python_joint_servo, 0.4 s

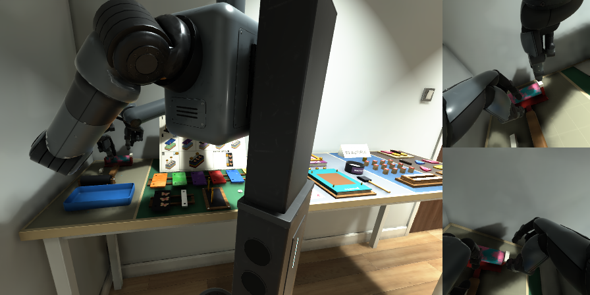R joints 67 35 -83 86 42 -87 132, 653 -91 97, 11 11 -99, 56 -83 -3, 22, tips 17 20 124, 26 74 125, 6 44 74, -13 40 67. L joints 38 20 -38 77 49 -49 6, 665 1 68, -3 -28 -96, -82 55 -13, 6, tips 17 -30 124, 25 -61 125, 6 -44 74, -13 -41 66. Torso joints 700. Base. Camera -236 431 389, 54 -79 -29, -82 -58 4
right.servo_j([1.171, 0.604, -1.455, 1.497, 0.726, -1.519, 2.303])
right.gripper.move(0.022)
right.move_thumb(0.017, 0.020, 0.124)
right.move_index(0.026, 0.074, 0.125)
right.move_middle(0.006, 0.044, 0.074)
right.move_ring(-0.013, 0.040, 0.067)
left.servo_j([0.665, 0.357, -0.663, 1.335, 0.853, -0.850, 0.109])
left.gripper.move(0.006)
left.move_thumb(0.017, -0.030, 0.124)
left.move_index(0.025, -0.061, 0.125)
left.move_middle(0.006, -0.044, 0.074)
left.move_ring(-0.013, -0.041, 0.066)
torso.move(0.700)
base.move(0.000, 0.000, 0.000)

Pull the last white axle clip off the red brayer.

right.servo_j([1.103, 0.638, -1.457, 1.527, 0.622, -1.412, 2.397])
right.move_thumb(0.017, 0.021, 0.123)
right.move_index(0.025, 0.074, 0.125)
left.servo_j([0.724, 0.271, -0.663, 1.167, 1.072, -0.697, -0.186])
left.gripper.move(0.003)
left.move_thumb(0.017, -0.032, 0.123)
left.move_index(0.025, -0.060, 0.125)
left.move_middle(0.006, -0.044, 0.075)
left.move_ring(-0.013, -0.041, 0.067)
